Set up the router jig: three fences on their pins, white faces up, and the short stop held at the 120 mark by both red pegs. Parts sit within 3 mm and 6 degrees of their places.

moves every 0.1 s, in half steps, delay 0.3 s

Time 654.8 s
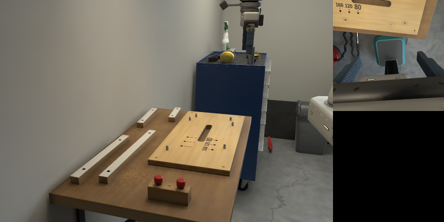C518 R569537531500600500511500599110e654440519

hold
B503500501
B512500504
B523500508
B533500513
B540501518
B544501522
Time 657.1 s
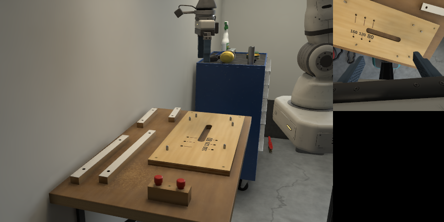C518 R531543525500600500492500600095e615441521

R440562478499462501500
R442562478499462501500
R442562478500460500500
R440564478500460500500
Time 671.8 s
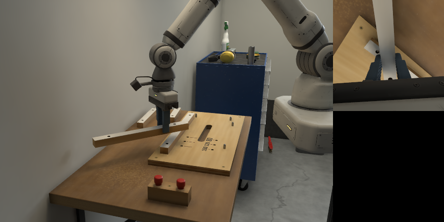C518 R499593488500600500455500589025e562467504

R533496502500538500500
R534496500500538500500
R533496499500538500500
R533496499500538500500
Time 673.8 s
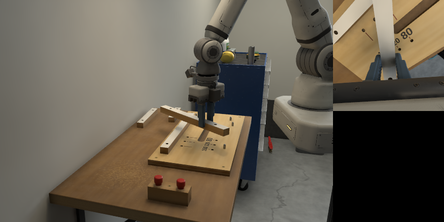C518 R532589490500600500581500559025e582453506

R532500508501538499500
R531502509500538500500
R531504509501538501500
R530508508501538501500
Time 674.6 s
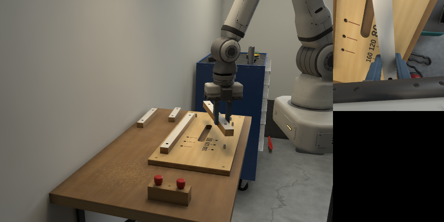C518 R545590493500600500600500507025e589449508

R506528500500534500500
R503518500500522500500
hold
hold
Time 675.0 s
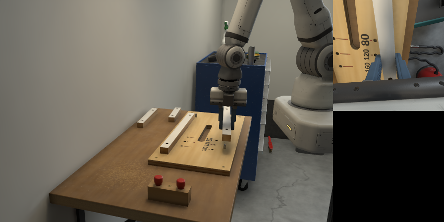C518 R549595494500600499598500479025e585450507

hold
R499506501
R500514503
R501516501
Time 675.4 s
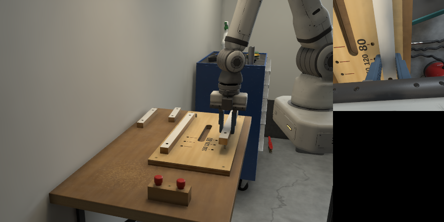C518 R549597494500600499595500470025e583452506

R500516500
R500516500
R500518500
R500522500
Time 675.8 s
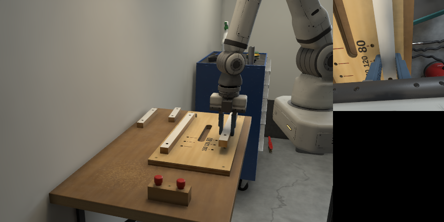C518 R549599495500600499595500470025e581453506

R500524500
R500514500
hold
hold
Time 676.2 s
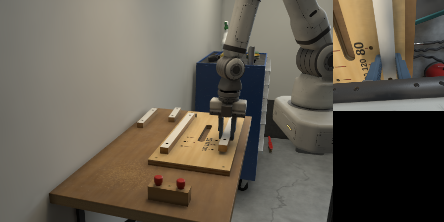C518 R549604495500600499595500470025e577456504

R500502500500500500520
hold
hold
R500502500
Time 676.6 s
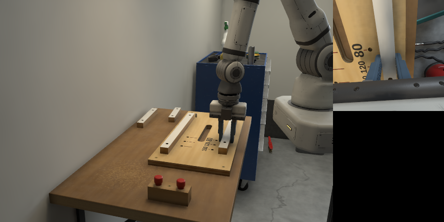C518 R549605495500600500595500470025e575457504

hold
hold
R500488500
R500468500
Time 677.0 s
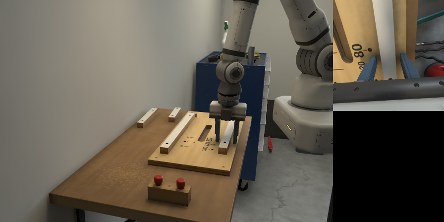C518 R549606495500600500595500470045e575457503

R490452513
R471450534501500504500
R447464554503498509500
R428482570503498509500
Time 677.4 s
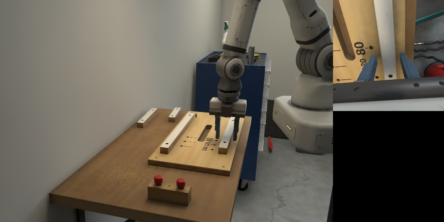C518 R549603494500600499595500470045e578455504

R421496579504498510500
R420502581504498510500
R420502581504500510500
R420502581505500511500
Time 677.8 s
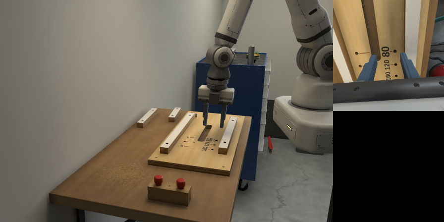C518 R537595506495600501596505471045e582452512

R420502581505498511500
R421502579504498510500
R420500581503498511500
R420500581504498513500
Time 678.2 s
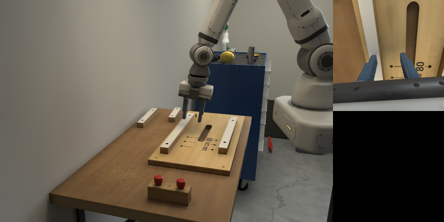C518 R521596523487599503595513472045e575455520

R420502581504498513500
R420502578504498510500
R423500575504498510500
R430500571504500510500
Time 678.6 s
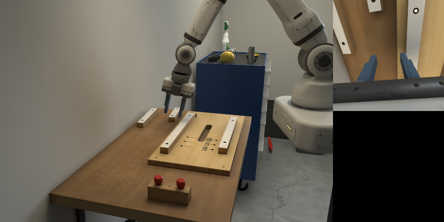C518 R506596538481598505594520474045e568460529

R441500560503500509500
R454500547501498507500
R470500529503498506500
R487500513
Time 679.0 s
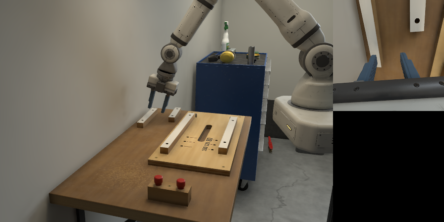C518 R490596553474596507593527475045e562466536

R497498503
hold
hold
R497516500
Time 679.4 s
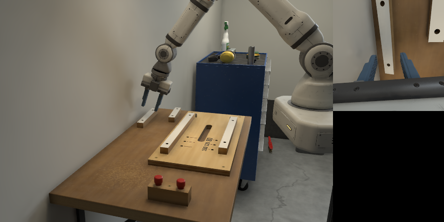C518 R483597560470595508592531476045e559470540

R492532500
R486544503
R484546504499500501500
R489540503
R491530503
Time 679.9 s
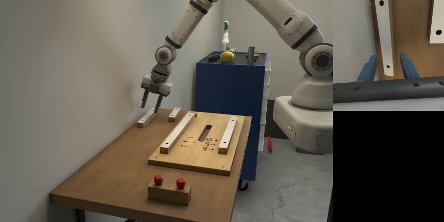C518 R482600560470595508592531476045e557472540

R493514501
hold
hold
R501498499500500500482
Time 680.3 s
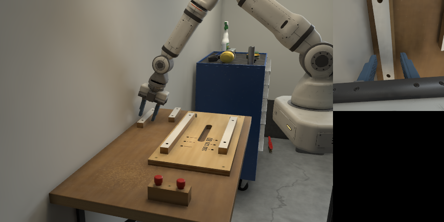C518 R480607561470595507592531476045e552478542

hold
R500500500
hold
R501500501
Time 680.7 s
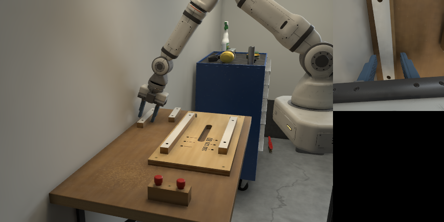C518 R479609561470595508592531476045e552478542

R506502500
R510504499500500497500
R518506496497502489500
R524508493493500479496
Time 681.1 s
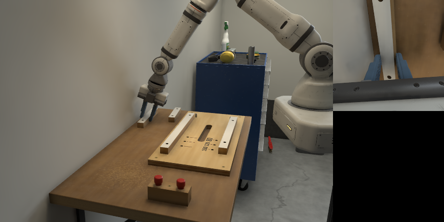C518 R479608561470595507592531476028e552478542

R526508492492500472500
R524508493493500470500
R520506495493500470500
R516504496492500472500
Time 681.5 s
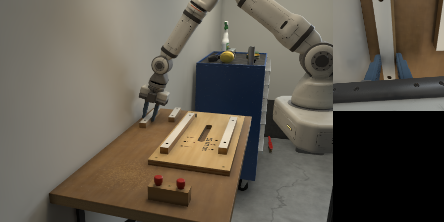C518 R482609560477597506594524475028e552478542

R507502499495500483500
hold
hold
R500500500500500500490
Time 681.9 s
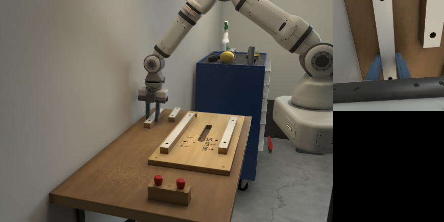C518 R486610559497600501597503475026e549482543

R500500500500500500490
R500500500500500500490
hold
hold
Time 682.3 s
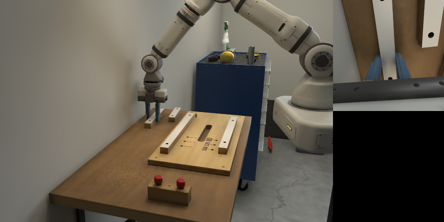C518 R486610559500600500597500475026e549483543

hold
R500478500
R504456499500496500500
R518442499500482500500
R533446499500470500500
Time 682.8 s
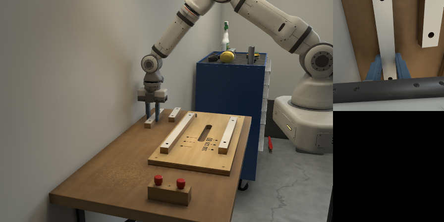C518 R486610559500600500597500475025e549483543

R544458499500464500500
R554472498500462500500
R561484497500460500500
R564492497500462497500
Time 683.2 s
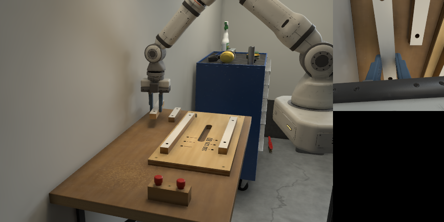C518 R489600559499600500599501486025e554476542

R562498495500462497500
R562500495500462500500
R562500495500462500500
R564500497500462500500
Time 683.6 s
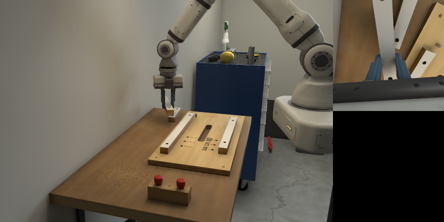C518 R503596559500600500599500517025e562468541

R562502498500462500500
R562500498500462500500
R564500497500462497500
R562500495500460497500
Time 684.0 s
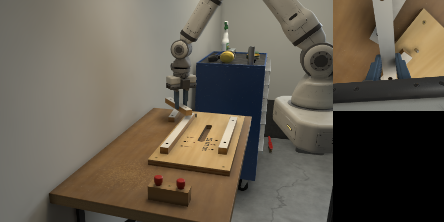C518 R516596558499600500590501544025e568462541

R562502495500460500500
R564502497500462500500
R564500497500462500500
R562500495500462500500
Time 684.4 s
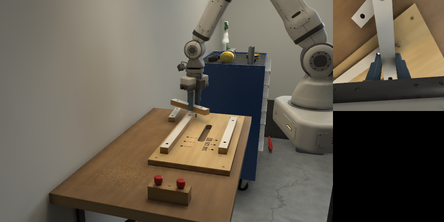C518 R529596557500600500574500567025e574458541

R561502497500462500500
R561502497500462500500
R558500497500464500500
R550500496500470500500
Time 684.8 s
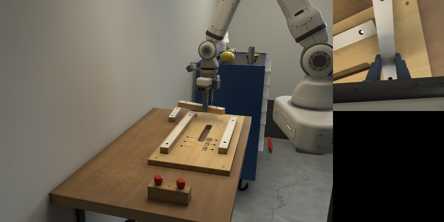C518 R541596557500600500555500583025e580454541

R530500499500482500500
hold
hold
hold
